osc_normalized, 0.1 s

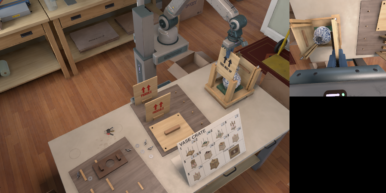R 138 -530 387, -1 0 -100, -100 1 1, 6. Base. Camera -814 -1258 1361, 29 57 -77, 86 -50 -5

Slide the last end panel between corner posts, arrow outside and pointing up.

[-0.003, 0.001, -0.118, 0.005, -0.005, 0.000, 1.00, 0.000, 0.000, 0.000]
